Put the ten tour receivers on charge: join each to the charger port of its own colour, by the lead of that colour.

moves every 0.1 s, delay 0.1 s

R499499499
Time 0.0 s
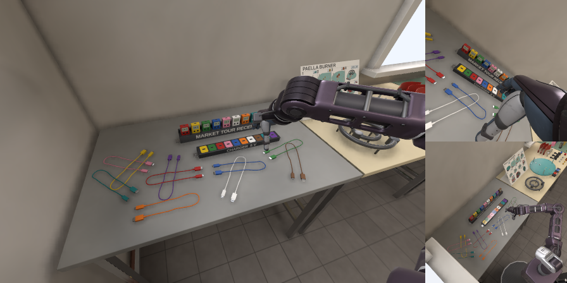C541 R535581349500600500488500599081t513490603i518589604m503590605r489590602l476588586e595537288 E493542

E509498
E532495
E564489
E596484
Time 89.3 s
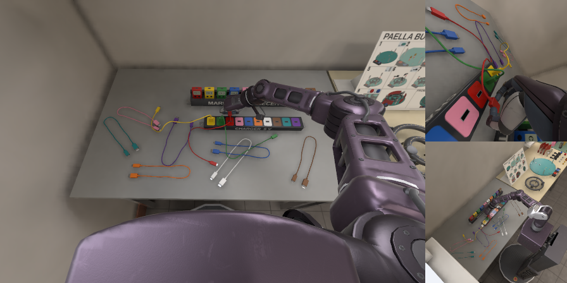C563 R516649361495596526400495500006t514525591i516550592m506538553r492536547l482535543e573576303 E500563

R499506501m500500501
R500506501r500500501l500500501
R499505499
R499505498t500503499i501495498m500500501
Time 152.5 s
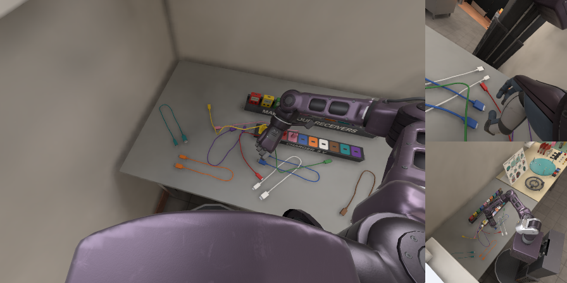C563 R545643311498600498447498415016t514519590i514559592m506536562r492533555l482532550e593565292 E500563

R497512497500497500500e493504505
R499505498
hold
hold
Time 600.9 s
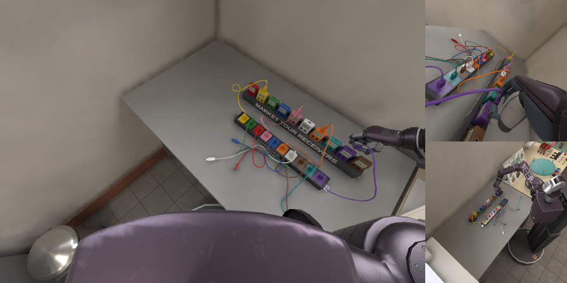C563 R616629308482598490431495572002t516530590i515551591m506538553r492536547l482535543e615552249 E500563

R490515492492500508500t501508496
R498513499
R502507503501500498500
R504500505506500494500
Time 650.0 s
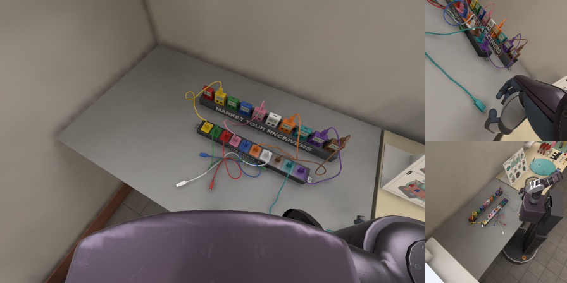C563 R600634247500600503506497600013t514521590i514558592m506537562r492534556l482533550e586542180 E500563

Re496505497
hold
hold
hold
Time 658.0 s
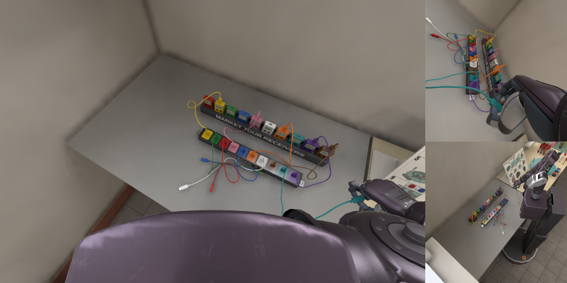C563 R588611269509599507461497592004t515527590i515548591m506538553r491536547l482535542e599516205 E500563

R474482545505471495500e519522521
R473483545505472496500
R474484545505474497500
R477489547505477498500
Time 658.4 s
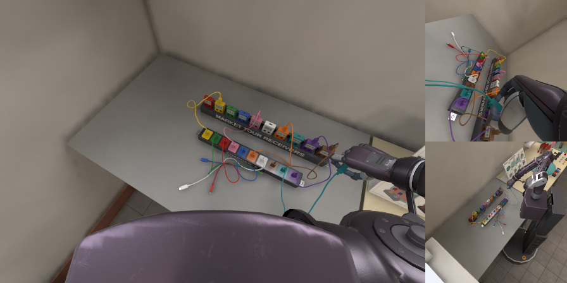C563 R578603287511598517428496569004t515527590i515548591m506538553r491536547l482535542e606523213 E500563

R482495549504482498500
R491505550503489499500
R499514549
R506523545
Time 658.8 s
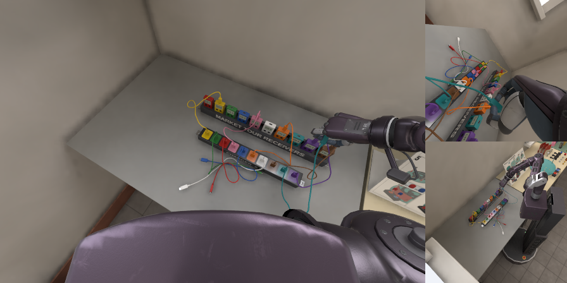C563 R572601306508596525412495548004t515527590i515548591m506538553r491536547l482535542e614536229 E500563

R510529541
R512535536
R511539531
R509543523
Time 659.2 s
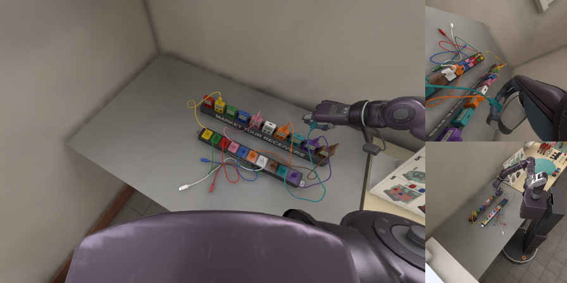C563 R575611323507596525412495547004t515527590i515548591m506538553r491536547l482535542e615548244 E500563

R507544515
R504536508
R502525503
R500513501
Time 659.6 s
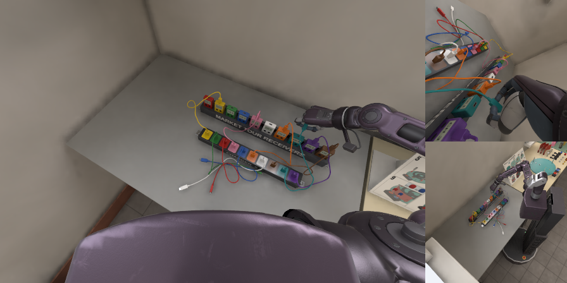C563 R578629330508596525412495547004t515527590i515548591m506538553r491536547l482535542e613559254 E500563

hold
hold
hold
hold
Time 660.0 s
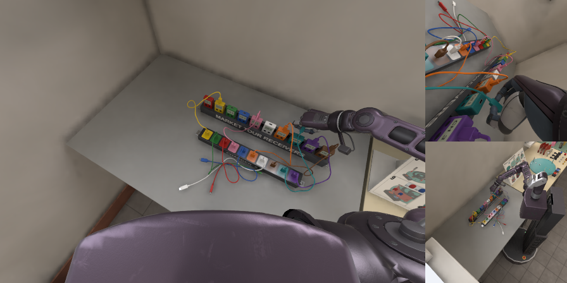C563 R578631330508596526412495547004t515527590i515548591m506538553r491536547l482535542e613559254 E500563

hold
R499499499
R499499498
hold
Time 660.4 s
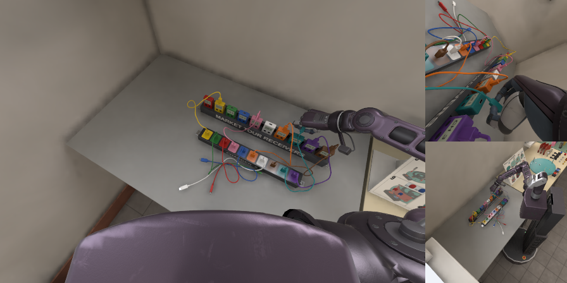C563 R579631330508596526412495547004t515527590i515548591m506538553r491536547l482535542e613559254 E500563

hold
hold
R499504499
R499508498t500506497i501494497
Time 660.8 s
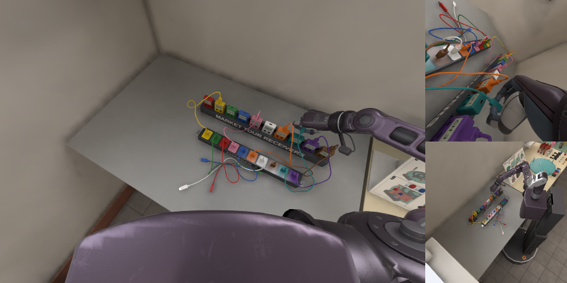C563 R579631330508596526412495547004t515527590i515548591m506538553r491536547l482535542e613559254 E500563

R498509498t500505498i501495498
R499506499t500504498
R499505501i501496498
R499506501m500499501l500500501
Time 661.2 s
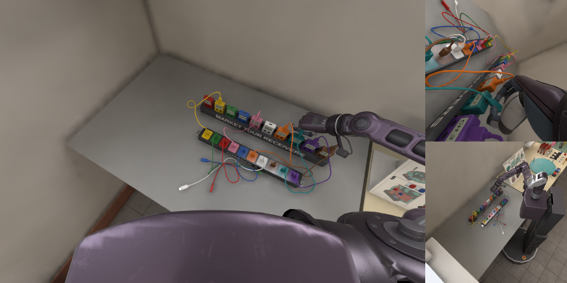C563 R579634329508596526412495547004t514527590i515548592m506538553r491536547l482535542e613560254 E500563

R498506500t501503499r500500501
R498506498
R498505497m500500501
R498504497i500497499l501500501
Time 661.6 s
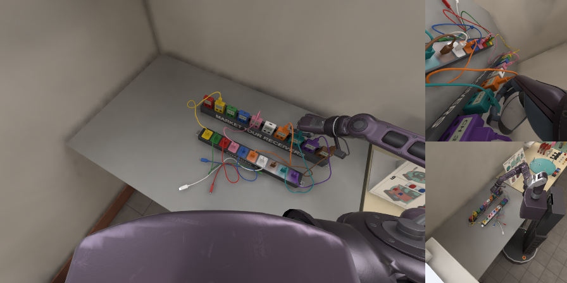C563 R578636329508596526412495547004t515526590i516548591m506537554r492536548l482535543e613561255 E500563

R497503497
R497503497m500500501r500499501
R498503497
R498503497
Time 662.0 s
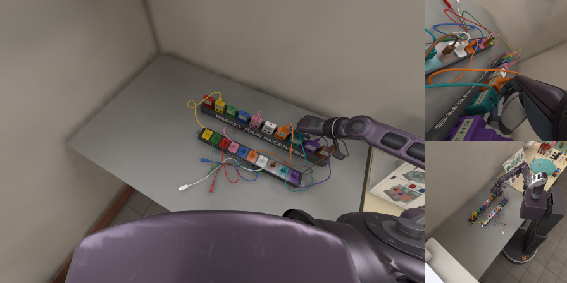C563 R578637329508596526412495547004t514526590i515548591m506537555r492535549l482535544e613561254 E500563

R497503496
hold
hold
R497502496
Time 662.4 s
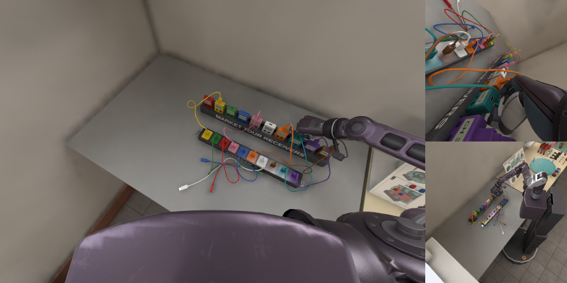C563 R578638328508596526412495547004t514527590i515548592m506537555r492535549l482535544e613561254 E500563

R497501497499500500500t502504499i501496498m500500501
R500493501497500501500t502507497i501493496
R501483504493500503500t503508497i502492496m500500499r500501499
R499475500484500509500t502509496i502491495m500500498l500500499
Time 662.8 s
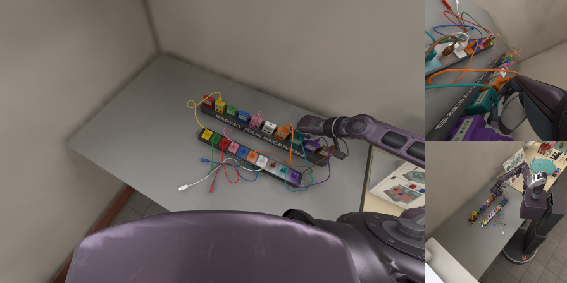C563 R578636329507597523412495548003t514527590i515548591m506537556r492535549l482535544e613561254 E500563

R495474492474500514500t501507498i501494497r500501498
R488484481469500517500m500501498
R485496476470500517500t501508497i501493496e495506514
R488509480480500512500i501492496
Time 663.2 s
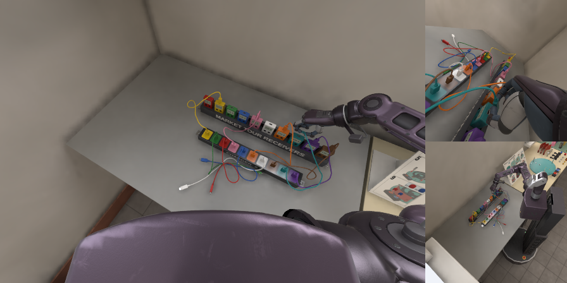C563 R575629323488599489413495550004t515527591i515548592m506538553r492536547l482535543e612562258 E500563

R494516490490500505500t501509496i502491496
R499514498498500501500
R501507503502500499500t501510496i502491495
R502500507507500496500i500491495
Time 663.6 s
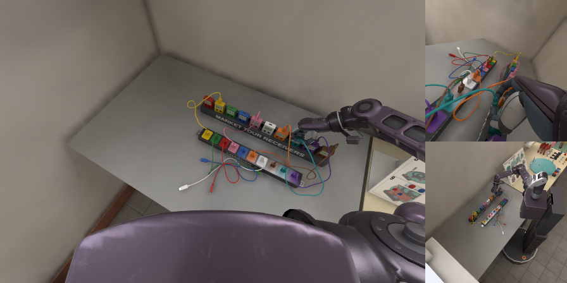C563 R573634319481595476414495550003t515527591i517548592m506538553r492536547l482535543e610565261 E500563

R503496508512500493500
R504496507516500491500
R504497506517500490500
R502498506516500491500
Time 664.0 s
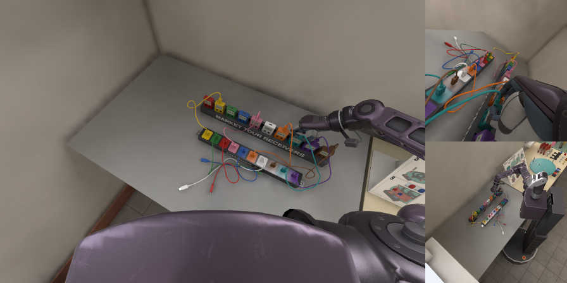C563 R575633323490599493413495549004t515527591i515548592m506538553r492536547l482535543e611563259 E500563

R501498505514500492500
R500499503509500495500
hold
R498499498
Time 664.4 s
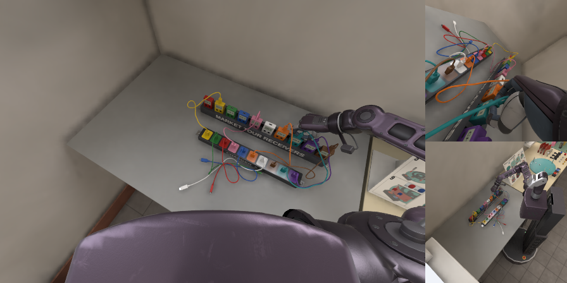C563 R576633325499600508413495548004t515527591i515548592m506538553r492536547l482535543e613560256 E500563

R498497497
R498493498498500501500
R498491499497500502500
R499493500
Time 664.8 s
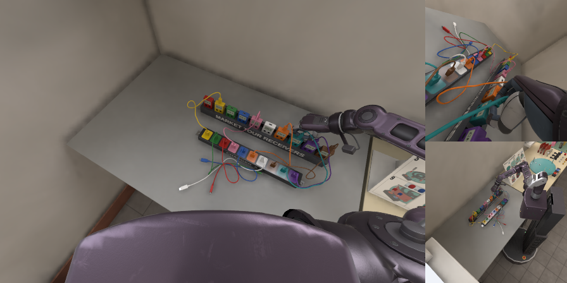C563 R576631324498600507413495548004t515527591i515548592m506538553r492536547l482535543e613559255 E500563

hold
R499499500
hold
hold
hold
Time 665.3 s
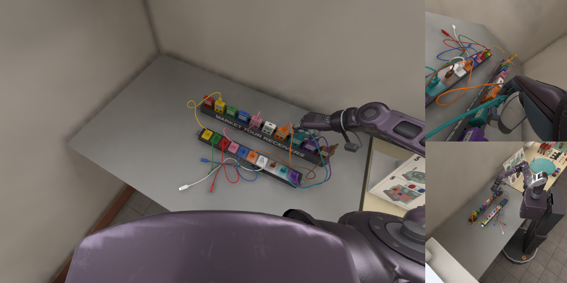C563 R576630324497600506413495549004t515527591i515548592m506538553r492536547l482535543e613559255 E500563

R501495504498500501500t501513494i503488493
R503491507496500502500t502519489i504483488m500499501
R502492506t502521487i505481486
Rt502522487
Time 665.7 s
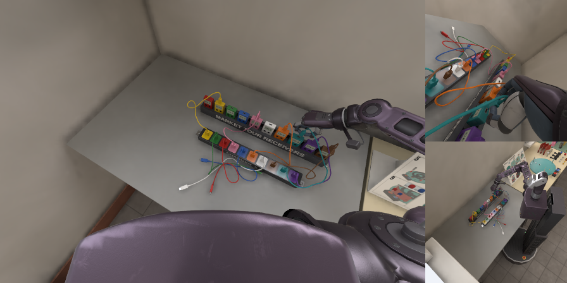C563 R576628325496600504413494549003t515527591i515548592m506538553r492536547l482535543e613560256 E500563

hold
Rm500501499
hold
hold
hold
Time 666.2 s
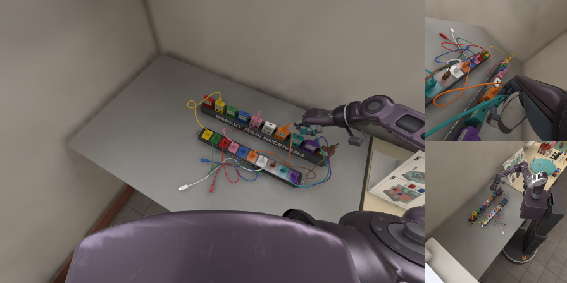C563 R577628326495600503413495549003t515527591i515548593m506538552r492536547l482535543e613560256 E500563

hold
R499505501499498500500
R499510501499497501500
R498510501
R499507500
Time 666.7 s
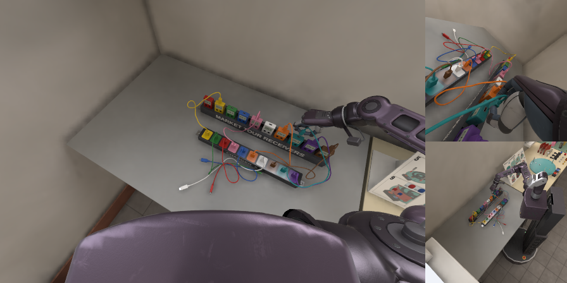C563 R577630326494600501412494546003t515527591i515548593m506538552r492536547l482535543e612561257 E500563

R499504500
R499503500
R499502500
R499502500
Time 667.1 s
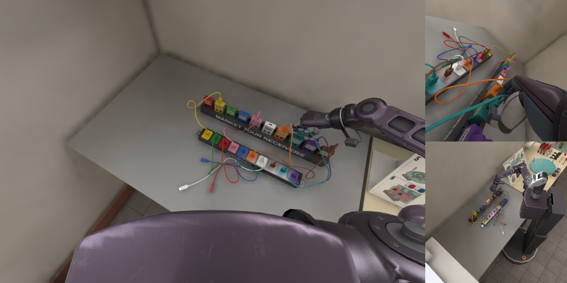C563 R577632326494600502412494546003t515527591i515548593m506538552r492536547l482535543e612562258 E500563

R499502500499498500500
R499502501499496500500
R498502501500499500500
R497502499500502500500
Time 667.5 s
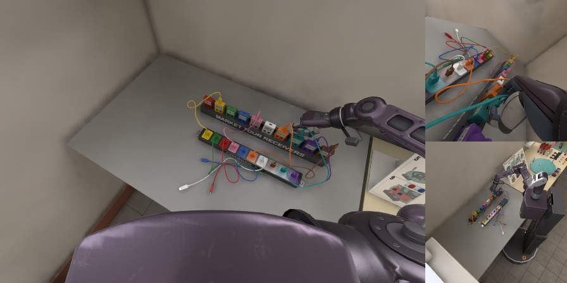C563 R577632327494600501410494544003t515527591i515548593m506538552r492536547l482535543e611563259 E500563

R498502497500504499500
R499502496500504499500
R501502498500502500500
R501502499500498500500
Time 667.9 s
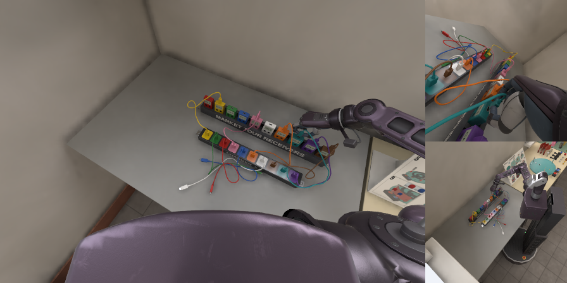C563 R576632326495600502412495548003t515527591i515548593m506538552r492536547l482535543e612562258 E500563

R501502501500496500500
R500502502499495500500
R500503501499498500500
R499503500500502500500
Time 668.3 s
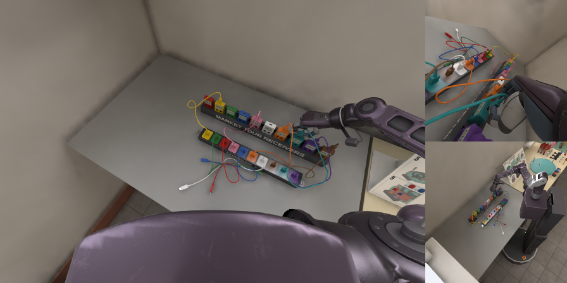C563 R577632327494600501410494544003t515527591i515548593m506538552r492536547l482535543e612563259 E500563

R499504499
R499505499
hold
R499505499
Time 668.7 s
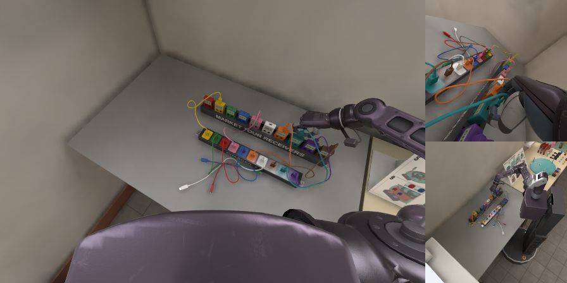C563 R577633327494600502411494546003t515527591i515548593m506538552r492536547l482535543e612563259 E500563

R499504499
hold
hold
R499502499
R499501499
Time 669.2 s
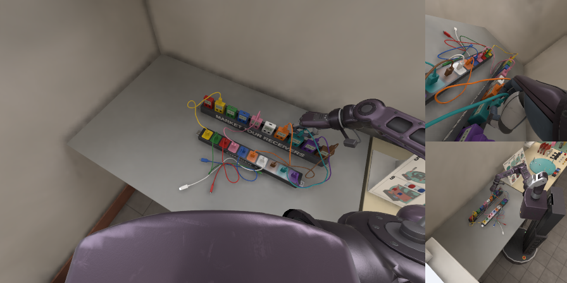C563 R577633326494600502411494546003t515527591i515548593m506538552r492536547l482535543e612563259 E500563

R499500500
R499499499
R499499497500497500500
R499499496500496500500
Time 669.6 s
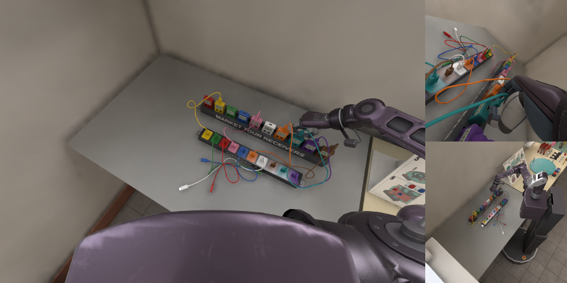C563 R576633326494600501411494546003t515527591i515548593m506538552r492536547l482535543e612563258 E500563

R499499497500499500500
R500500498500504500500t503521487i505480485
R501500499500506499500
R502500501500506499500
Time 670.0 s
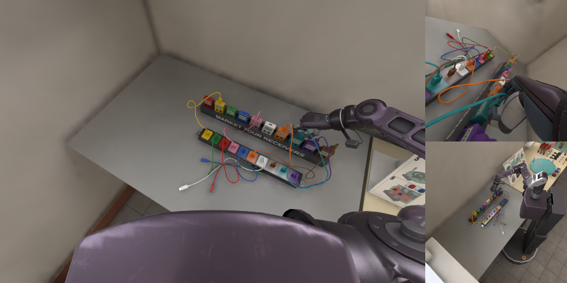C563 R577632325494600501411494545003t515527591i515548593m506538552r492536547l482535543e612562257 E500563

R501500502500502500500
R500500502500497500500
R498500502500493500500
R498500502500493500500
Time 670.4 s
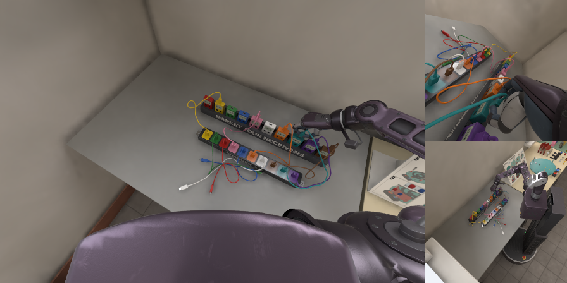C563 R577633326494600502412494548003t516527591i515548593m506538552r492536547l482535543e612562257 E500563

R497500502500498500500
R497499501500504500500
R497499500500507500500
R497500498500507500500
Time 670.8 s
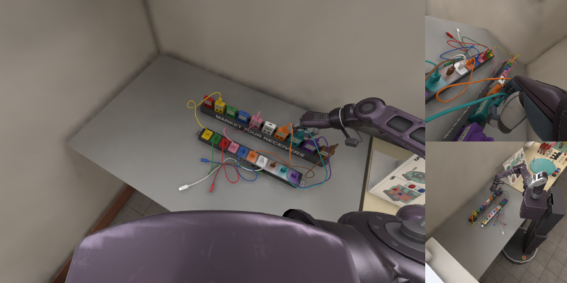C563 R577633326494600501411494545003t516527591i515548593m506538552r492536547l482535543e611563259 E500563

R497500497500502500500
R498500497500496500500
R499500498500493500500
R500500499500493500500
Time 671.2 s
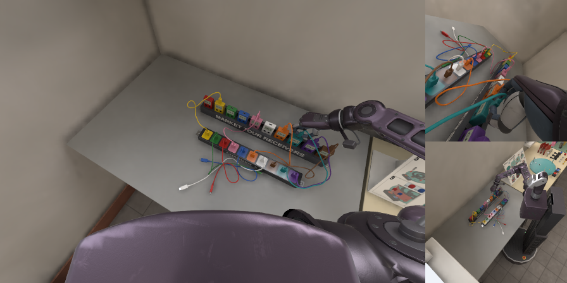C563 R576633325494600501412494547003t516527591i515548593m506538552r492536547l482535543e612563258 E500563

R500500500500498500500
R500500501500503500500
R500501502500504499500
hold
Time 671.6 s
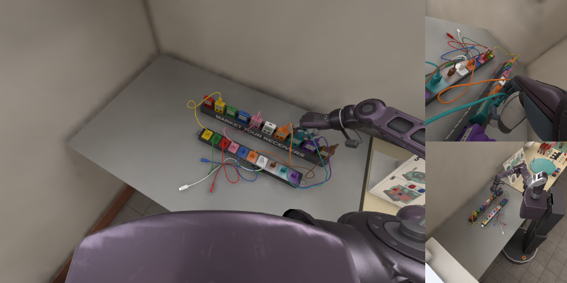C563 R576633325494600501411494544003t516527591i515548593m506538552r492536547l482535543e612563258 E500563

R499502501
hold
R500503501
hold
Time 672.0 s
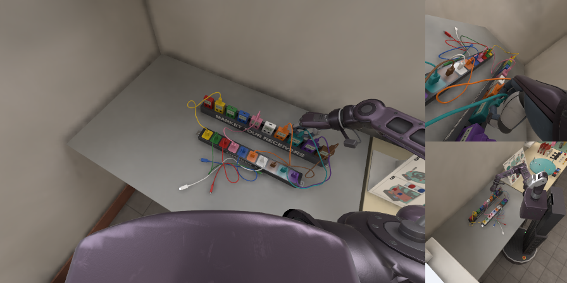C563 R577633326495600501411495546003t516527591i515548593m506538552r492536547l482535543e612563258 E500563

hold
hold
R499502500
hold
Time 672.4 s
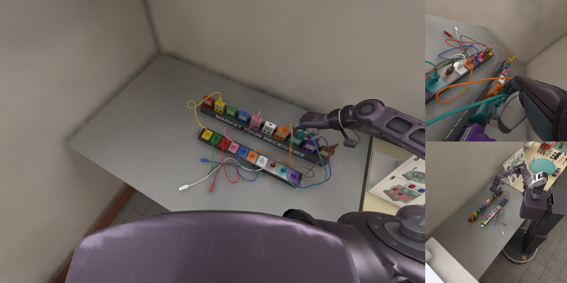C563 R577633326495600501411495546003t516527591i515548593m506538552r492536547l482535543e612563258 E500563

Rt502526481i506476478
R498503499t503529477i507474474
R498503499500501500500t503530477i507473474
R499504500500503500500
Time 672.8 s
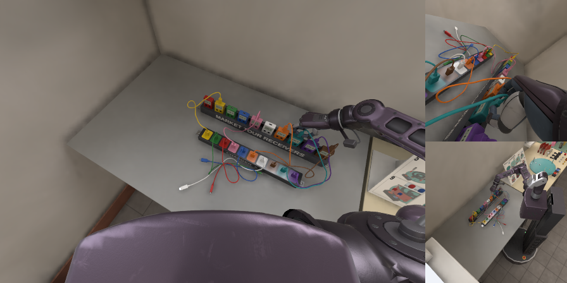C563 R577633326495600501411495546003t516527591i515548592m506538552r492536547l482535543e612563258 E500563

R500504501i508472473
R500504499499500500500i507472473
R499505499499497500500
R499505500500496500500e499501505
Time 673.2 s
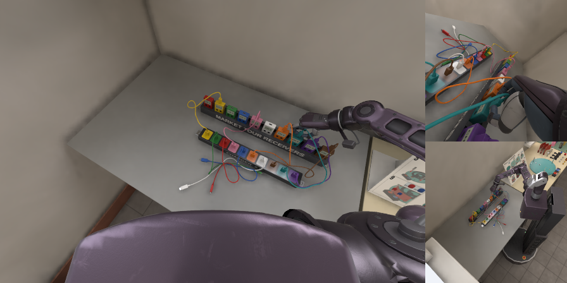C563 R577634326495600501412494548002t515529591i515550593m506538552r492536547l482535543e612563258 E500563

R499505501500496500500
R498505500500500500500
R498505500500503500500
R499505501499504500500
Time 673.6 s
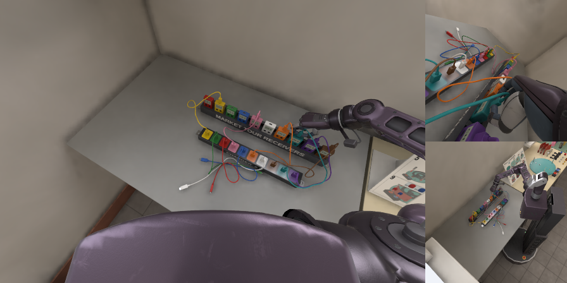C563 R577634326494600501411494545002t515529591i515550592m506538552r492536547l482535543e612563260 E500563

hold
R499505501500500499500
R498505500500498499500t505527479
R498505500500498500500
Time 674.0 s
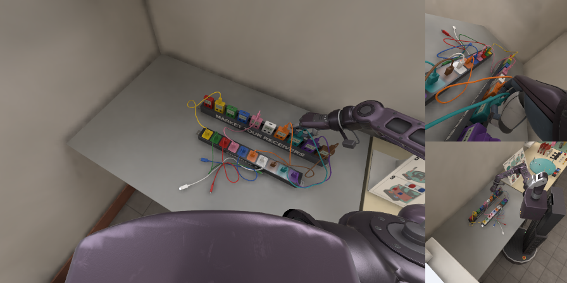C563 R577634326494600501412494548002t515529591i515550592m506538552r492536547l482535543e612563259 E500563

hold
hold
hold
R499503500
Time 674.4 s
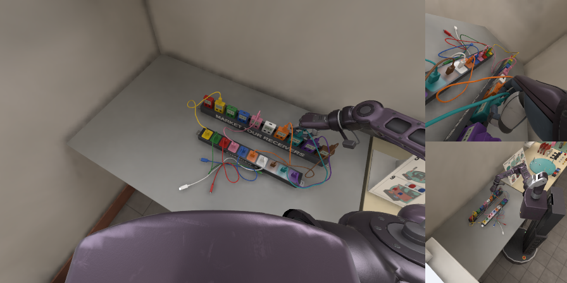C563 R577634326494600502412494546002t515529591i515550592m506538552r492536547l482535543e611563259 E500563

R499502500
R499501500
hold
R498500500
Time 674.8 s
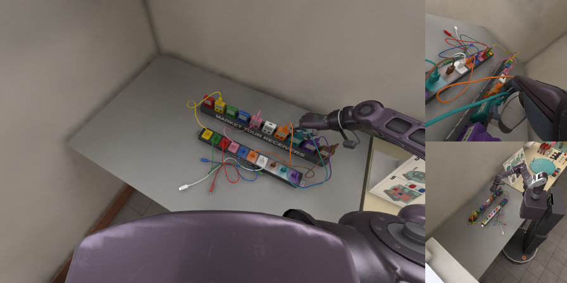C563 R577634326494600501412494546002t515529591i515550592m506538552r492536547l482535543e612563259 E500563

hold
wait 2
Rt502516491i503482489
R499500500t500500499i500499500
Rt500498500i500502500
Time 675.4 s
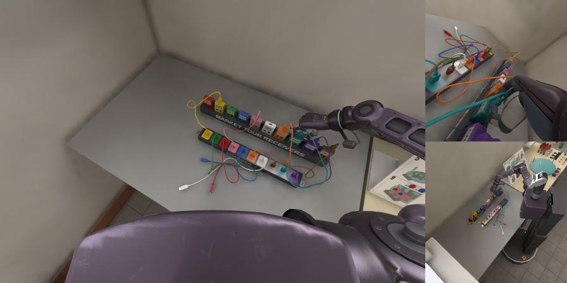C563 R576634326494600501412494546002t515529591i516549593m506538552r492536547l482535543e611563259 E500563

R499500500t500496500i499505500
Rt500496500i499505500
R499499500
Rm500499504r500500501l500500501
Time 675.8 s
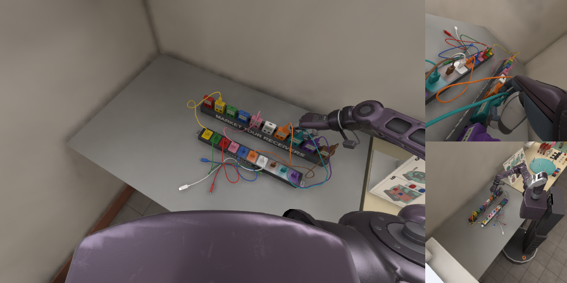C563 R576634326494600501412494546008t515525591i515554593m506538552r492536547l482535543e611563259 E500563

Ri500500499m500499505r500498505l500499504
R499499500t500501500i500499499m500500505r500499504
R499498500m500500505l500499502
R499497500m500500504r500498503l500500501
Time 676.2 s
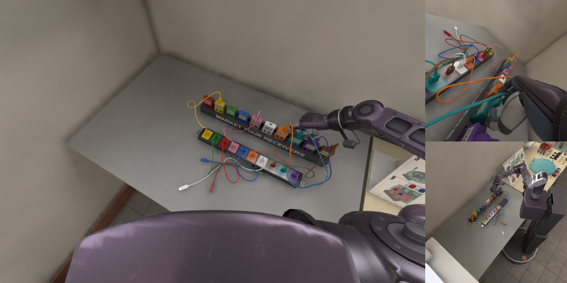C563 R576634326494600501412494546009t515524591i515555592m506537557r492535551l482534546e612563259 E500563

R499495500m500499504r500498503l500500501
R499494499499501500500
R499492498498501501500l500500501
R499489498498502501500r500501501l501499503
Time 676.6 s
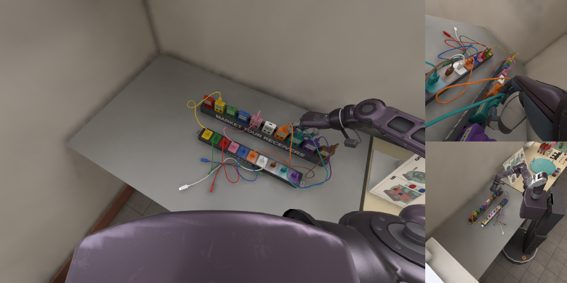C563 R577632326494600501412495547008t515525591i515554592m506537562r492533554l482534548e612562258 E500563

R500487498498502501500r500501501
R500491499l500500501
R499496499
hold
